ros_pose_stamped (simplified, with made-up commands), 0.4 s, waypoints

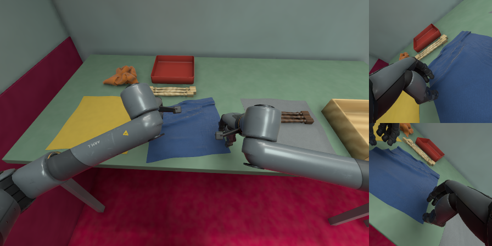R 481 -142 59, 0 0 -100, 100 9 0, 32, tips 17 23 123, 26 71 125, 6 71 125, -15 71 121. L 542 96 73, 0 -1 -100, -100 -7 0, 32, tips 17 -22 123, 26 -71 124, 6 -71 124, -15 -71 121. Base. Head 0 49. Camera 129 0 536, 66 0 -75, 0 -100 0
right_pose: {position: {x: 0.4811, y: -0.1419, z: 0.0589}, orientation: {x: -0.673, y: -0.740, z: 0.000, w: 0.001}}
right_gripper: {position: 0.0318}
right_thumb: {thumb_x: 0.0170, thumb_y: 0.0228, thumb_z: 0.1234}
right_index: {index_x: 0.0257, index_y: 0.0711, index_z: 0.1246}
right_middle: {middle_x: 0.0056, middle_y: 0.0709, middle_z: 0.1248}
right_ring: {ring_x: -0.0147, ring_y: 0.0710, ring_z: 0.1210}
left_pose: {position: {x: 0.5423, y: 0.0959, z: 0.0731}, orientation: {x: 0.733, y: -0.681, z: 0.005, w: 0.003}}
left_gripper: {position: 0.0317}
left_thumb: {thumb_x: 0.0171, thumb_y: -0.0225, thumb_z: 0.1232}
left_index: {index_x: 0.0257, index_y: -0.0707, index_z: 0.1245}
left_middle: {middle_x: 0.0056, middle_y: -0.0707, middle_z: 0.1241}
left_ring: {ring_x: -0.0148, ring_y: -0.0715, ring_z: 0.1207}
base: {forward: 0.0000, left: 0.0000, turn_left: 0.000}
head: {pan: 0.002, tilt: 0.849}

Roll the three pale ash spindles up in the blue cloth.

right_pose: {position: {x: 0.4791, y: -0.1274, z: 0.0414}, orientation: {x: -0.669, y: -0.743, z: 0.000, w: 0.002}}
right_gripper: {position: 0.0321}
right_thumb: {thumb_x: 0.0161, thumb_y: 0.0222, thumb_z: 0.1234}
right_index: {index_x: 0.0262, index_y: 0.0716, index_z: 0.1246}
right_middle: {middle_x: 0.0056, middle_y: 0.0708, middle_z: 0.1248}
right_ring: {ring_x: -0.0149, ring_y: 0.0711, ring_z: 0.1210}
left_pose: {position: {x: 0.4732, y: 0.1010, z: 0.0472}, orientation: {x: 0.733, y: -0.680, z: 0.002, w: 0.005}}
left_gripper: {position: 0.0310}
left_thumb: {thumb_x: 0.0175, thumb_y: -0.0227, thumb_z: 0.1234}
left_index: {index_x: 0.0256, index_y: -0.0711, index_z: 0.1244}
left_middle: {middle_x: 0.0056, middle_y: -0.0708, middle_z: 0.1238}
left_ring: {ring_x: -0.0152, ring_y: -0.0717, ring_z: 0.1210}
base: {forward: 0.0000, left: 0.0000, turn_left: 0.001}
head: {pan: 0.003, tilt: 0.848}
